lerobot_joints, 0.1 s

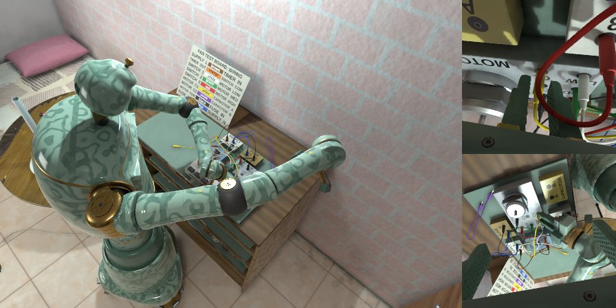R joints 112 17 -108 35 -90 124 39, 595 -182 1177, -18 35 -92, -89 -46 0, 110. L joints 71 11 -101 95 63 -113 149, 493 38 882, 61 21 -76, -33 94 0, 20. Torso joints 370. Base. Camera 207 -653 1948, 22 60 -77, 96 -26 7
{"right_j1.pos": 112.4, "right_j2.pos": 17.1, "right_j3.pos": -108.5, "right_j4.pos": 35.0, "right_j5.pos": -90.5, "right_j6.pos": 124.2, "right_j7.pos": 38.7, "right_grip.pos": 100, "left_j1.pos": 70.9, "left_j2.pos": 10.9, "left_j3.pos": -100.8, "left_j4.pos": 95.0, "left_j5.pos": 63.1, "left_j6.pos": -112.6, "left_j7.pos": 148.7, "left_grip.pos": 18, "t1.pos": 369.5, "forward.pos": 0.0, "left.pos": 0.0, "turn_left.pos": 0.0}

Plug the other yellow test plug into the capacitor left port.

{"right_j1.pos": 112.4, "right_j2.pos": 17.1, "right_j3.pos": -108.5, "right_j4.pos": 35.0, "right_j5.pos": -90.5, "right_j6.pos": 124.2, "right_j7.pos": 38.7, "right_grip.pos": 100, "left_j1.pos": 72.9, "left_j2.pos": 12.7, "left_j3.pos": -97.8, "left_j4.pos": 101.0, "left_j5.pos": 69.5, "left_j6.pos": -117.7, "left_j7.pos": 150.0, "left_grip.pos": 18, "t1.pos": 369.5, "forward.pos": 0.1, "left.pos": 0.1, "turn_left.pos": 0.0}
